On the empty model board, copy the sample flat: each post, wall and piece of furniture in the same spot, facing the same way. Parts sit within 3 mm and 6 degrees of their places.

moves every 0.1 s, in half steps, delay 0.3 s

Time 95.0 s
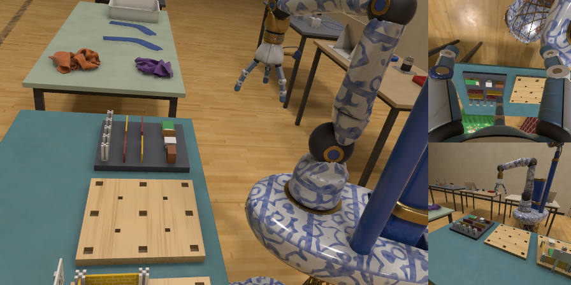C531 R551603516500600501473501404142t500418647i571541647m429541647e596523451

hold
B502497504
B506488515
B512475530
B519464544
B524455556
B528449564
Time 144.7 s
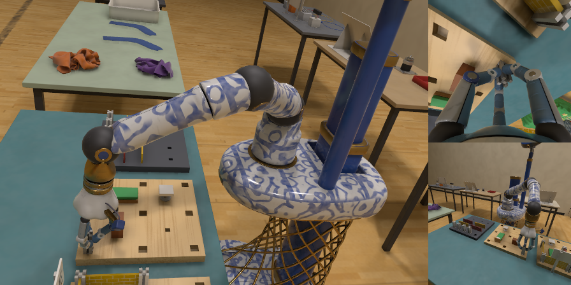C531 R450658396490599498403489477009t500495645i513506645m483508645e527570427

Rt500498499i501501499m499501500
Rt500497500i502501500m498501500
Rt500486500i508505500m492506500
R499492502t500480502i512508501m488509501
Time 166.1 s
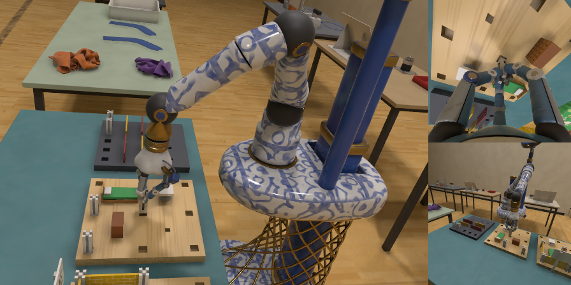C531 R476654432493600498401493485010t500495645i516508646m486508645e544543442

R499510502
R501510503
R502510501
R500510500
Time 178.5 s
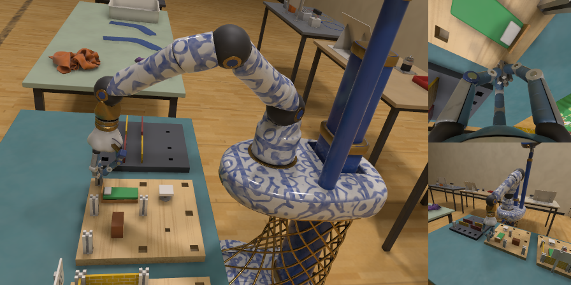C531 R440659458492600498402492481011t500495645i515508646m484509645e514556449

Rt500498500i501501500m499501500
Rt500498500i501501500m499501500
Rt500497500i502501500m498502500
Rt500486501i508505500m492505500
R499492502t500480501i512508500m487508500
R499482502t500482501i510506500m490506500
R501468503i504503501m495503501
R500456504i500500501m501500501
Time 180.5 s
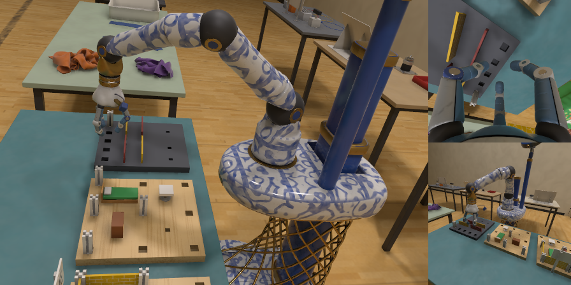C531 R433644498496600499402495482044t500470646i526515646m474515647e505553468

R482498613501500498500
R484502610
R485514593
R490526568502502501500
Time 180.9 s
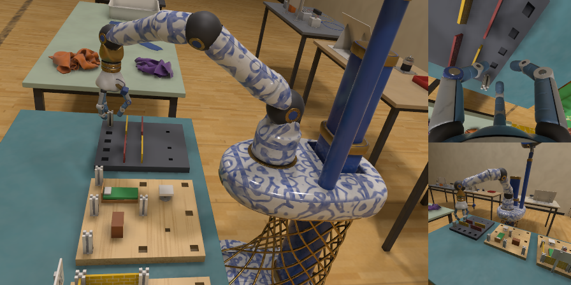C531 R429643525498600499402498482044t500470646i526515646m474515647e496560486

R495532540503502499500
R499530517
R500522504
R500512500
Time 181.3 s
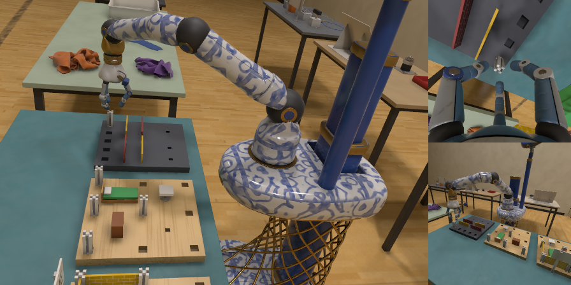C531 R427646543499600500401499483044t500470646i526515646m474515647e491567497

hold
hold
hold
R501506498t500503500i497498500m503498500
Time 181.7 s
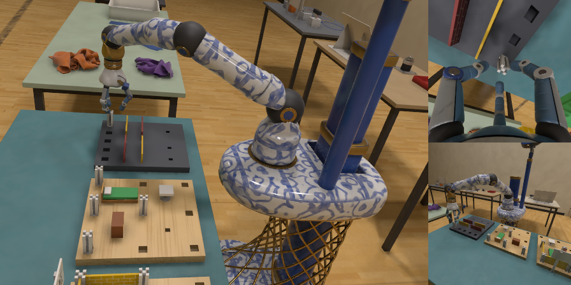C531 R427650544499600501401499483044t500470646i526515646m474515647e490569497

R501516498t500504500i496498500m504497500
R501524498i496498500m504498500
R500526500t500504500i496498500m504498500
R500524500t500504500i496498500m504498500
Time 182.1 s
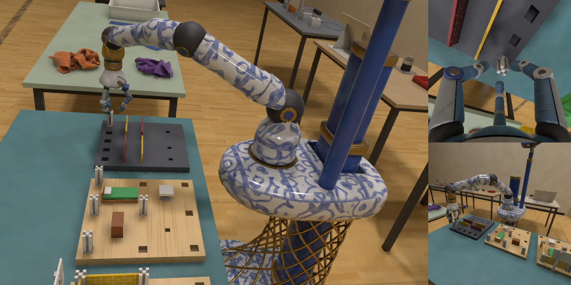C531 R427652543499600501401499483039t500472646i524514646m476514647e490569497

R500518500t500504500i496498500m504498500
R500512500t500504500i496498500m504497500e493512497
R500508500t500504500i496498500m504497500
Rt500504500i496498500m504497500
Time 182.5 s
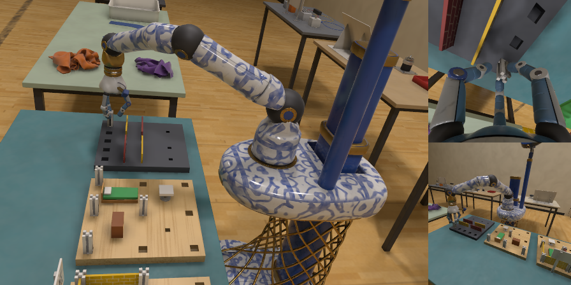C531 R427657543499600501401499483030t500477646i519511646m480512647e489571497

Rt500504500i496497500m505498500
Rt500504501i501500500m500501500
Rt500504501i501500500
Rt500505500m500501499
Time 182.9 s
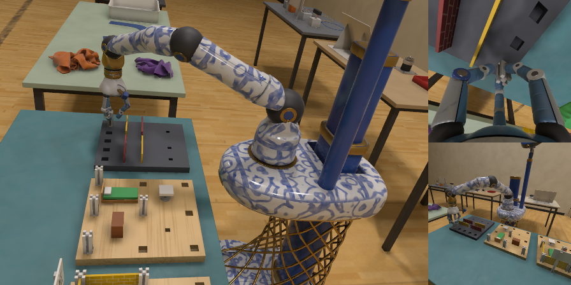C531 R427658543499600501401499483021t500482646i516509647m483509647e489572496

Rt500506500
Rt500506500
Rt500505500
Rt500506500
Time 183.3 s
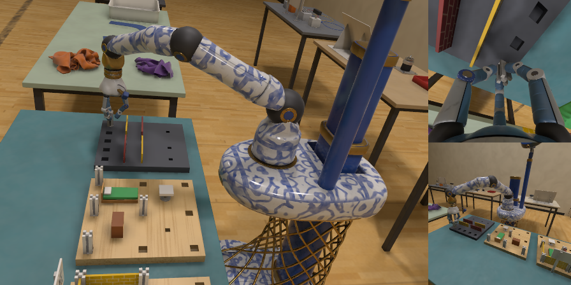C531 R427658543499600501401499483018t500488647i517509647m483510647e489572496

Rt500502498i495498498m504498498
Rt500507495i488494494m511494495
Rt500512492i481490489m518489490
Rt500513492i480489489m520489489
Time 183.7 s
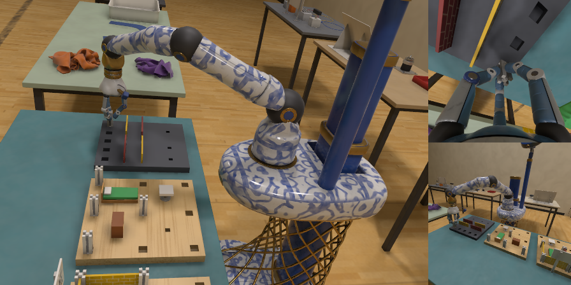C531 R427658543499600501401499483014t500494647i517509647m483510646e489572496

Ri481490489
R500498500
R500492500m519491489
R500484500
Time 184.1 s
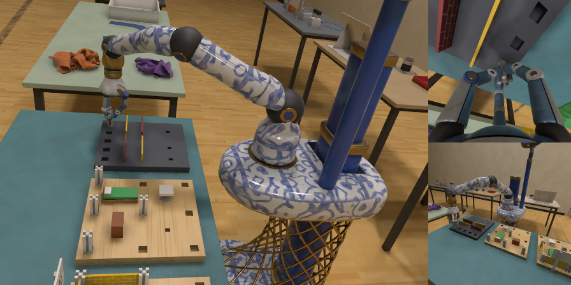C531 R427658543499600501401499483010t500495645i515507646m485507646e489572496

R501472498
R502462496
R509454485
R518450466499500502500
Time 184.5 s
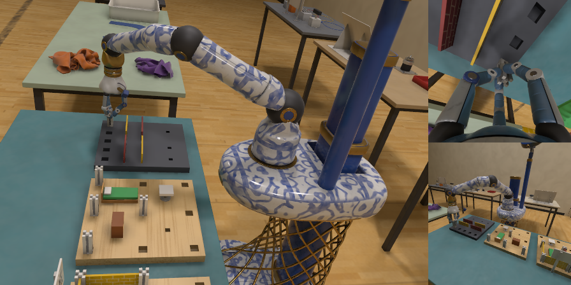C531 R426655543499600501401499483010t500495645i515507646m485507645e489571496

R531454444
R541464426499500502500
R550476413e548442430
R554484404500500500500t500511493i480492489
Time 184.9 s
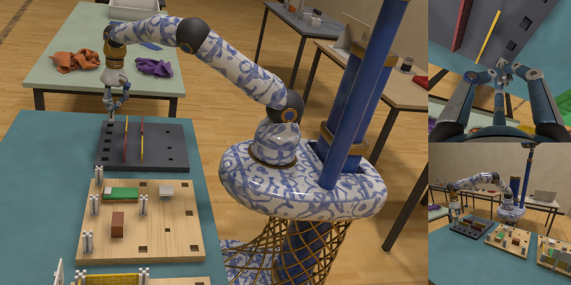C531 R430645537497600500402497483010t500495645i515507646m485507645e494562490

R554492399500500500500
R556498400500500500500
R556502400500500500500
R556504400e561466449
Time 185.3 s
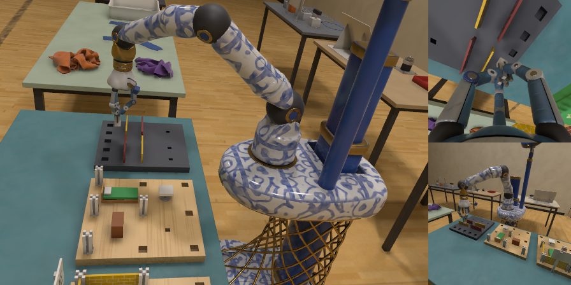C531 R439642520496600500402496483009t500495645i515507646m485507645e503552479

R556504400500500500500t500510494m520491488e561472454
R556506400e563474459
R556506400499498502500e563476465
R553506401
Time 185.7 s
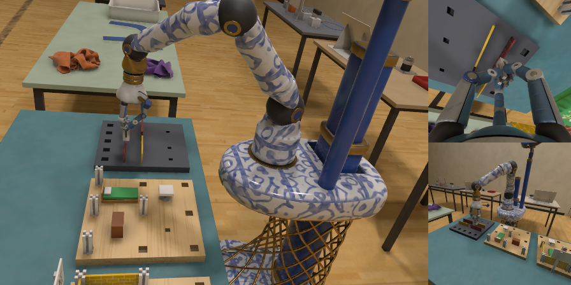C531 R452643496494600500402494483009t500495645i515507646m485507645e520541466

R554510404
R550516411
R541524426499500502500
R529530447
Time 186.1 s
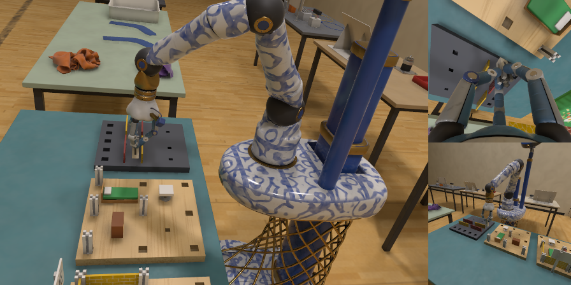C531 R464645475493600500402493482009t500495645i515507646m485507645e533537459

R515530472
R507526490
R501516498m521492488
R500510500
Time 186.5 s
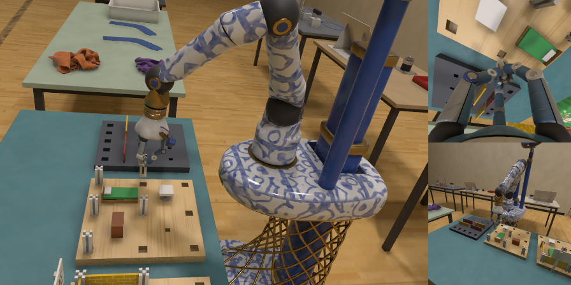C531 R470651463492600499402492482009t500495645i515507646m485507645e537537455

R500504500
R500502500499500502500
hold
hold
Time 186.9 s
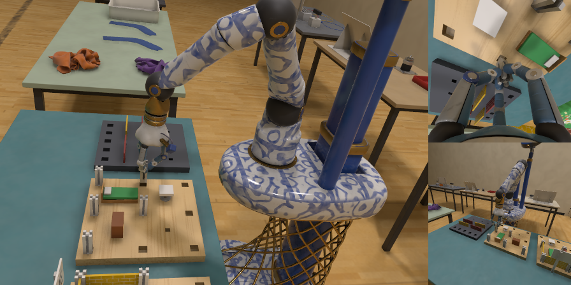C531 R471653463492600499402492482009t500495645i515507646m485508645e535538455

Rt499509495
hold
hold
R500502500
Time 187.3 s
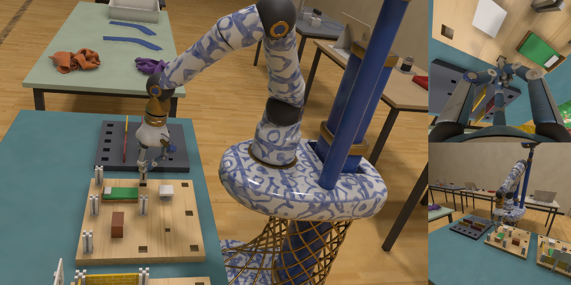C531 R471654463491600499402491482010t500495645i515507646m485508645e536537455

R502506501497500501500
R502510501
R502510501
R500510500
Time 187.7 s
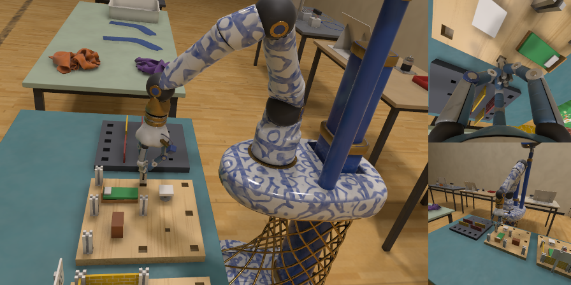C531 R471654463491600498402491482010t500495645i515507646m485508645e535537455

R500510500
R500510500
R500512500
R500512500
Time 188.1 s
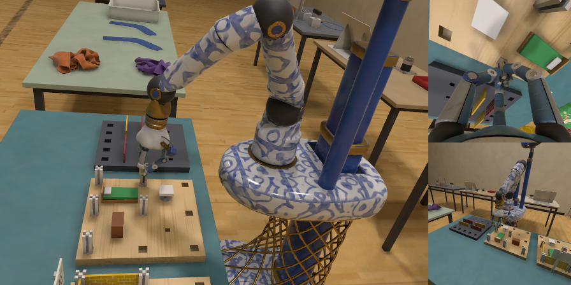C531 R471656463491600498402491482010t500495645i515507646m485508645e534538455

R500510500e495508491
R500508500
hold
R499502502
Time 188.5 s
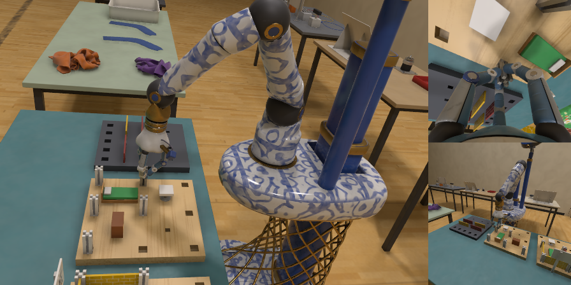C531 R471659463491600498402491482010t500495645i515507646m485508645e533539455

hold
hold
R500500500t499506497i484494492m517494491
Rt500502499i494498498m506498498
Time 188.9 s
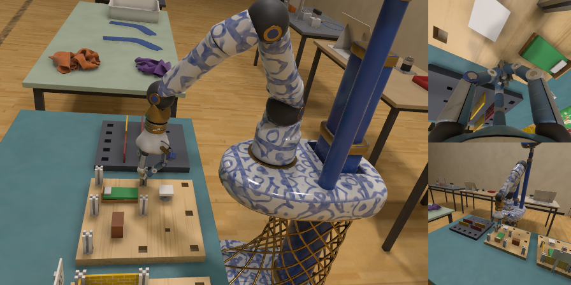C531 R471659463491600498402491482010t500495645i515507646m485508645e532540454

Rt500499500i501500500m499500500
Rt500499500i501501500m499501500
Rt500498500i501501500m499501500
Rt500498500i501501500m499501500
Rt500492500i504503500m495503500
R500492500t500483501i510507500m490506500
R500484500t500483501i509506500
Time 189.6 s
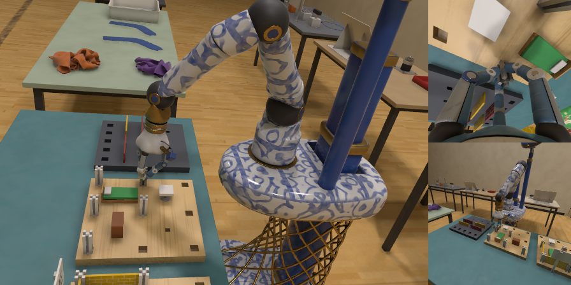C531 R471659463491600498402491482015t500493645i517508646m483509646e532540454

R499470502i505504500m495504500
R498456504i500501500m500501500
R487454518501500498500t500498500i497499500m502499500
R473460538502500496500m503499500
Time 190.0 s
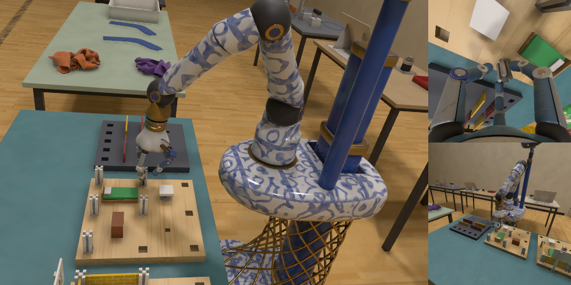C531 R471656463491600498402491482040t500475646i526514646m474514646e534538455

R458474562503500495500
R447484579501500494500
R442492590e437526517
R439498593502500496500e432530519
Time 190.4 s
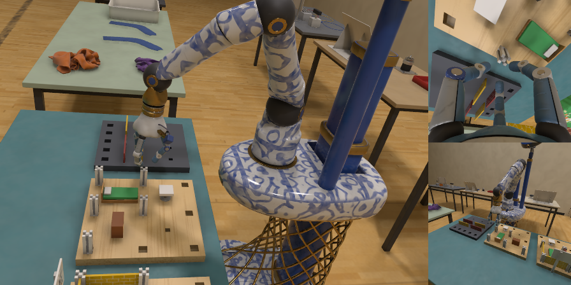C531 R466648471493600498402493482038t500473646i524513646m476514646e533537458

R440504591e429534524
R443512588502502496500
R455522572502502496500
R468530549502500496500
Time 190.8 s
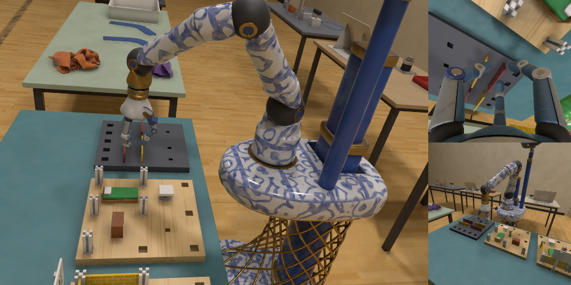C531 R455647487496600499402496482038t500473646i523513646m477514646e523541461

R484532525
R494528508
R499518502
R500510500
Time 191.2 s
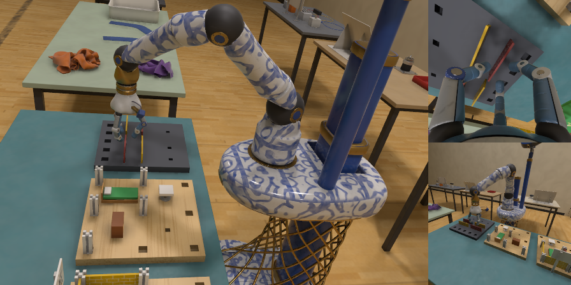C531 R446653501500600500402500483038t500473646i523513646m477514646e508550467

hold
hold
hold
R499506497t500503500i497499500m502498500
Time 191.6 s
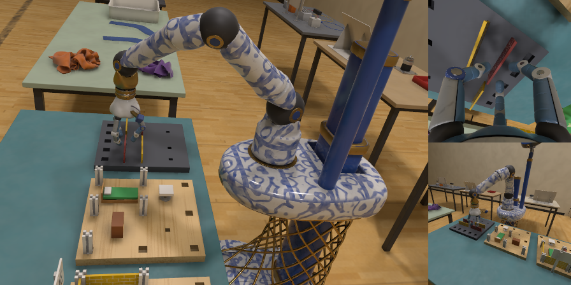C531 R446655501499600500402499483038t500473646i523513646m477514646e507551467

R499512497t500504500i496498500m503498500
R499516497t500504500
R500518500t500504500i497498500m503498500
R500518500t500504500i497498500m503498500
R499514502t500504500i497498500
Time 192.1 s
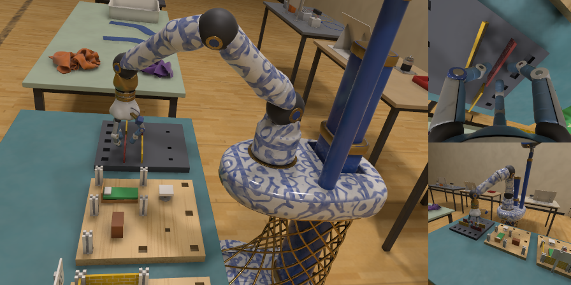C531 R446658501499600500402499482031t500477646i520512646m479512646e506552467

R500510500t500504500i496498500m503498500
Rt500504500i496498500m503498500
Rt500504500i496498500m503498500
Rt500504500i496498500m503498500
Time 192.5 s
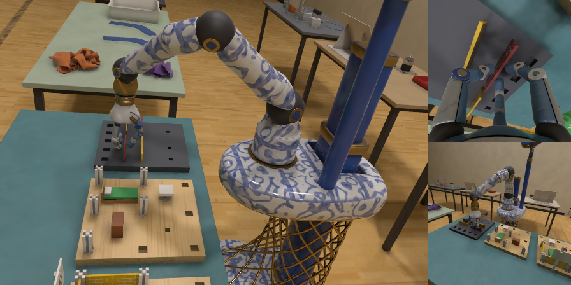C531 R446661501499600500402499483023t500482646i517510646m482510646e505554467

Rt500504500i496498500m503498500
Rt500504500i496498500m503498500
Rt500504500i496497500m503498500
Rt500499500i496497500m504498500
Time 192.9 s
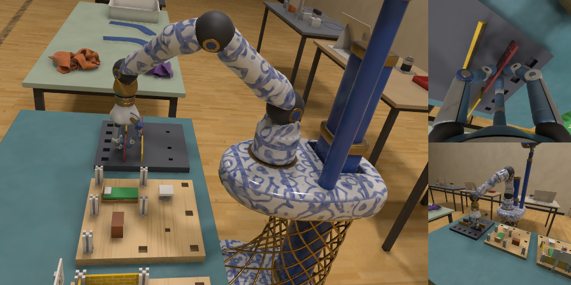C531 R446661501499600500402499483014t500487646i512507646m486508646e505554467

Rt500499500i496497500
Ri495496499m499501500
Rt500505498i496497497m503498498
Rt500511495i491494493m510494494
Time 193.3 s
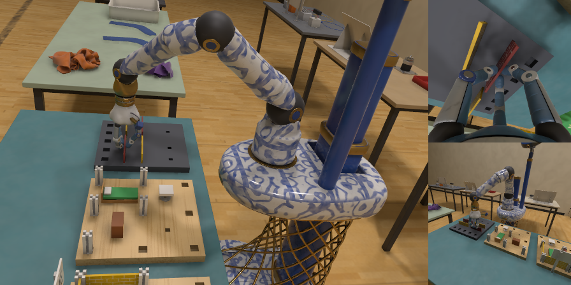C531 R446661501499600500402499483008t500487647i509506647m489506646e505554467

Rt500516492i485490489m517490490
Rt500516491i486489489m515491490
Rm513491492
R500494500t500515492i487489490m514491491
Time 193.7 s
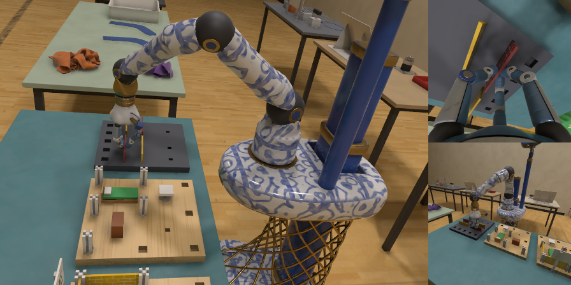C531 R446661501499600500402499483002t500489646i505505645m493505644e505554467

R500486500i487488490
R500474500
R500464496e515488492
R498458477
R497458454
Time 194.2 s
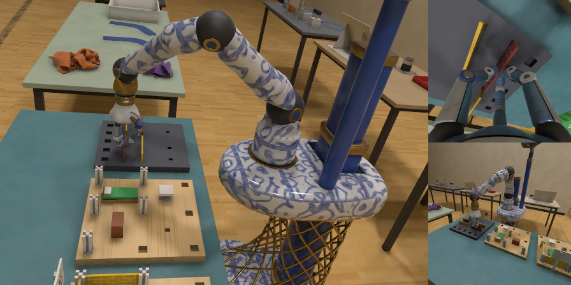C531 R446659501499600500402499482001t500489646i505505645m494505644e506552467

R500462434501500498500
R500468416
R497474402i488488490
R496478395499500497500e525504456
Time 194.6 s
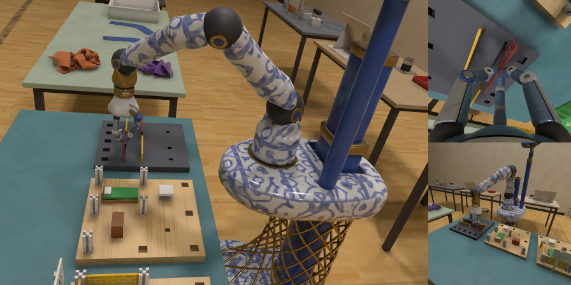C531 R445651494499600500402499483001t500489646i505505645m494505644e511549463

R498480391499500497500e523508456
R499480389e522510457
R499480389
R498480391
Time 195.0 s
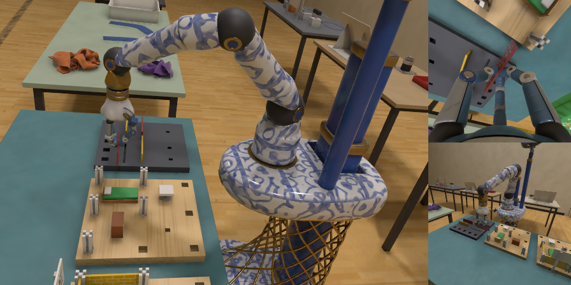C531 R445646477500600501402500483001t500489646i505504645m494505644e516549457

R498480391499500497500
R498480391t499516491i489487491
R498480391e505526465
R501482390e504530464
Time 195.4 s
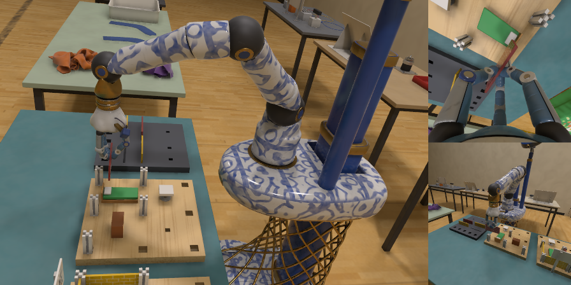C531 R445641450500600501401500483001t500489646i505504645m494505644e521552447

R500486392498498499500e497534470
R499492398499498497500e489538473
R499504418
R498518439
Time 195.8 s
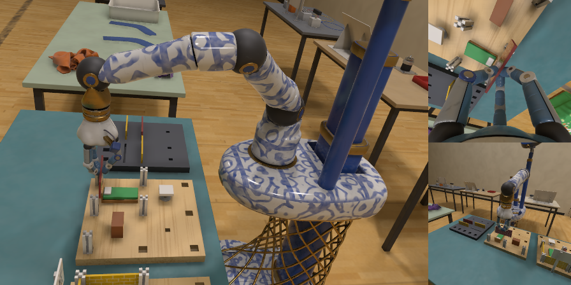C531 R445637427501600501402502483001t500489646i505504645m494505644e521558440

R497524468
R499524488
R501516498
R500508500
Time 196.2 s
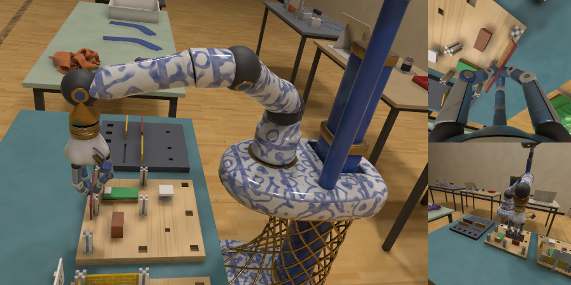C531 R444638411503600502402503482001t500489646i506504645m494505644e519565436

R500504500
Rt499516491i490486491
hold
hold
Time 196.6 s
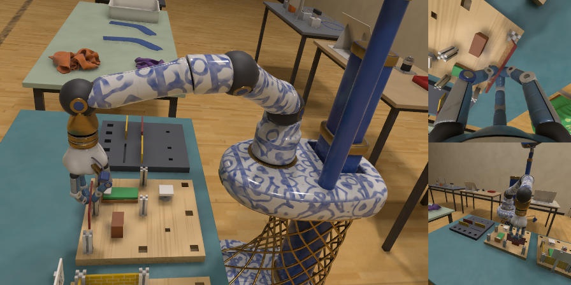C531 R444641410502600501402502482001t500489646i506504645m494505644e518566435

hold
hold
hold
R499502502501506498500
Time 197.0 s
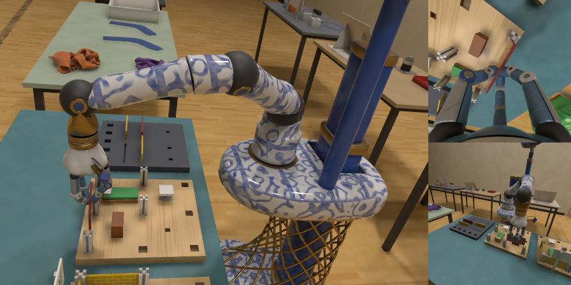C531 R444641410502600501402502482001t500489646i506504645m494505644e519566435

R496504505502514496500
R495504506503516499500t499516491i491487492m512490491
R498504504
R500504500500502500500
R500506500
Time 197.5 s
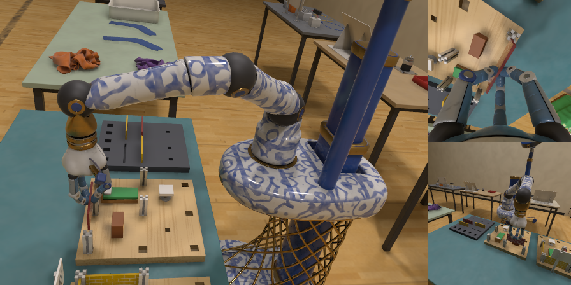C531 R444642411504600502401504490001t500489646i506504645m494505644e517567435

R500508500t499516491m512490490
R502510501t499516491
R500510500t499516491
R500510500t499516491
